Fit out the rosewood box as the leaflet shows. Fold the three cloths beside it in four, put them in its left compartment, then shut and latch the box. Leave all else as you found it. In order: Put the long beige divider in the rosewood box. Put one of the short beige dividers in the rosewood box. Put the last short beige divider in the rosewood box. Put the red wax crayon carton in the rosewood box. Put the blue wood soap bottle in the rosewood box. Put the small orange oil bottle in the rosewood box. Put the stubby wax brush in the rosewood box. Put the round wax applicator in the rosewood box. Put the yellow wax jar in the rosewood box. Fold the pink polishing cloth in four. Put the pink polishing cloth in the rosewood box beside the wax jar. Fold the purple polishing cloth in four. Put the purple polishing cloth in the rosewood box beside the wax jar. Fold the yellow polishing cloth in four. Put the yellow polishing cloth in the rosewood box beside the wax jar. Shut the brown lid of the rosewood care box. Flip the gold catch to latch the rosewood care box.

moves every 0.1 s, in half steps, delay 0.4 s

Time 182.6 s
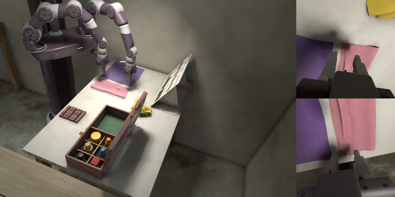C541 R442743595497600492465491407040e404629592 L493743577497600492465492407040e463629604

R469520468508500497500 L481514456508500497500
R473522470 L482518462
R476524473502500500500 L483520468
R480524477 L486522472
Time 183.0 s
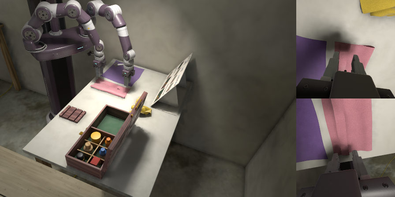C541 R437746590499600497465497406033e403628588 L490745571499600497465496406033e461631599

R480524477 L488522472
R483524478 L488522473
R483522480 L486520476
R485516484 L489514483
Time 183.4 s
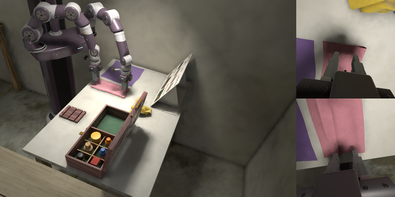C541 R432751584500600500465500406033e404629583 L487750563500600500465500406033e459636592

R490510489 L494508489
L495504495
hold
hold
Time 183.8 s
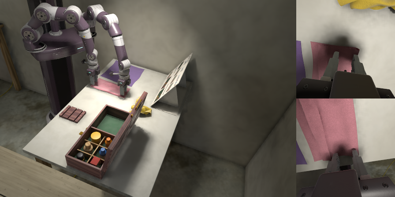C541 R429756579500600500465500406033e405632580 L485755558500600500465500406033e458641588

hold
R501498506500500500493 L495498509502500500493
R506500511502500498500 L492498517
R513500516504500497493 L490498528504500497500
R517500520 L489498534504500497493
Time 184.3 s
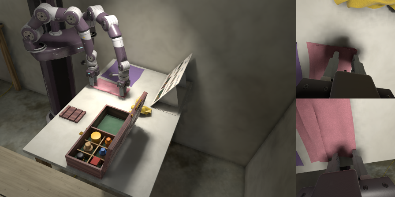C541 R428757578500600500465500406033e405633579 L485756557500600499465499406033e458643587

R520500523504500499495 L489498536504500499500
R518500524504500497500 L487500536504500499495
R515502520504500497500 L489502532
R511506517 L491506524
